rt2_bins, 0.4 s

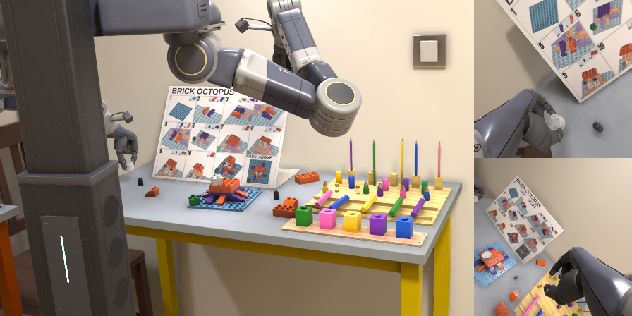R 398 -319 312, 0 0 -100, 99 17 0, 9, tips 15 30 124, 15 64 126, 6 43 74, -10 40 66, -22 40 59. L 583 228 54, 0 0 -100, -98 19 0, 15, tips 15 -25 124, 15 -66 125, 6 -44 63, -10 -42 56, -22 -41 51. Base. Camera -1179 -675 600, 92 29 -27, 28 -96 -7

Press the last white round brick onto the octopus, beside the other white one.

0 128 128 128 128 128 128 233 128 128 128 128 128 128 128 128 128 128 128 128 128 128 128 110 90 158 128 128 113 255 128 128 128 128 128 128 128 128 128 128 127 127 128 128 128 128 128 128
